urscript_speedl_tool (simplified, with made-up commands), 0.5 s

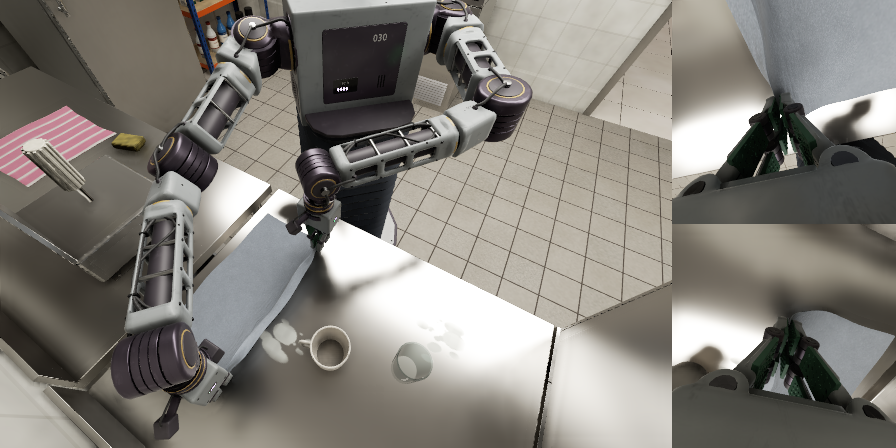R -215 634 72, 0 100 -1, -87 0 49, 3. L -29 639 393, -1 100 0, -87 -1 49, 3. Camera 705, 1 82 57, 100 -2 0

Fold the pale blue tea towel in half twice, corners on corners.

right: speedl(in_tool([0.000, -0.012, -0.206, 0.02, 0.01, 0.00]), a=5)
right: rq_move(241)
left: speedl(in_tool([-0.001, -0.012, -0.208, 0.01, -0.01, 0.00]), a=5)
left: rq_move(241)
